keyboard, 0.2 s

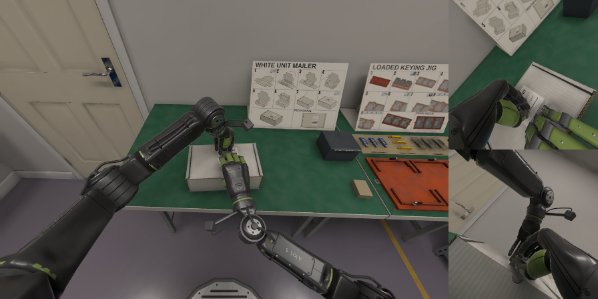R -1 475 376, -23 45 86, -11 -89 44, 17, tips 14 30 125, 21 62 125, 4 63 125, -13 63 122, -27 65 109. L 9 491 433, -1 97 -25, -35 -24 -91, 0, tips 14 -39 124, 21 -48 124, 4 -48 124, -12 -50 121, -28 -53 109. Base. Head 0 47. Camera 584, 0 73 68, 100 0 0

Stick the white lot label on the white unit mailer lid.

R> a4 s2 x1
